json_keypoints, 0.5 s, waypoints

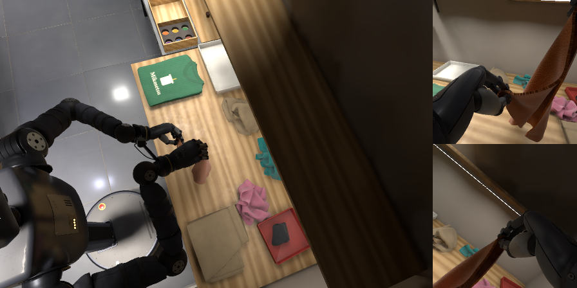R 582 56 1273, 54 8 -84, 83 13 55, 0, tips 17 48 122, 23 58 127, 4 52 125, -12 48 122, -28 55 108. L 530 155 1118, 43 -53 -73, -87 -45 -19, 0, tips 17 -46 121, 23 -57 126, 4 -53 124, -13 -50 122, -28 -51 109. Base. Camera 477 -191 2136, 18 27 -95, 92 -38 7
{"right": {"points": [516.8, 46.2, 1373.7, 573.5, 55.2, 1267.8, 590.0, 57.7, 1278.8], "thumb": [17.1, 47.5, 122.1], "index": [22.8, 58.3, 127.0], "middle": [3.8, 52.5, 125.3], "ring": [-12.3, 47.8, 122.0], "little": [-27.7, 55.2, 108.5]}, "left": {"points": [477.9, 219.2, 1205.5, 521.1, 150.6, 1116.5, 538.6, 159.5, 1120.4], "thumb": [17.3, -46.2, 121.3], "index": [23.0, -57.2, 125.9], "middle": [3.7, -53.3, 124.2], "ring": [-12.8, -49.5, 122.0], "little": [-27.8, -51.3, 108.8]}, "base": [0.0, 0.0, 0.000]}

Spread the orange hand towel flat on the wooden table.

{"right": {"points": [507.9, 42.7, 1369.6, 562.5, 52.2, 1262.7, 579.2, 55.1, 1273.4], "thumb": [16.7, 59.8, 116.8], "index": [20.1, 42.6, 121.6], "middle": [4.3, 47.9, 122.9], "ring": [-12.3, 47.7, 122.0], "little": [-27.8, 55.2, 108.4]}, "left": {"points": [485.2, 245.4, 1246.1, 524.3, 194.2, 1144.4, 542.6, 198.9, 1151.0], "thumb": [21.0, -77.1, 101.9], "index": [19.2, -33.7, 114.2], "middle": [4.7, -45.0, 119.9], "little": [-27.7, -52.2, 108.8]}, "base": [-0.5, 0.0, 0.000]}
